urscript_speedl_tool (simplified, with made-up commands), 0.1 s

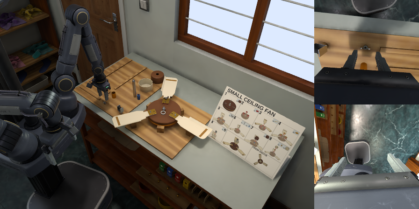R -345 801 603, 0 100 0, -39 0 -92, 110. L -340 1133 1252, 0 100 0, -76 0 65, 48. Base. Camera 1201, -1 69 72, 100 1 0

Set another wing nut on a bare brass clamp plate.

right: speedl(in_tool([0.000, 0.000, 0.000, 0.00, 0.00, 0.00]), a=5)
right: rq_move(0)
left: speedl(in_tool([0.020, -0.011, 0.055, 0.00, 0.00, 0.00]), a=5)
left: rq_move(144)
set_base([0.000, 0.000, 0.00])
